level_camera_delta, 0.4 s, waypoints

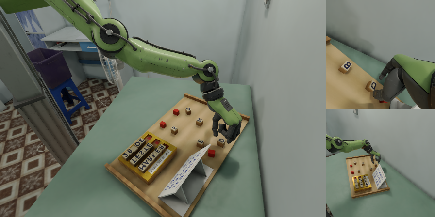R 158 483 410, -16 97 -17, 75 1 -66, 18, tips 16 23 124, 15 70 126, 7 44 74, -10 40 66. Base. Camera 1361, -5 64 76, 100 8 0

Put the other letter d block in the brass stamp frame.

R502519502504500499497t499504500i499495500m500500500r500500500
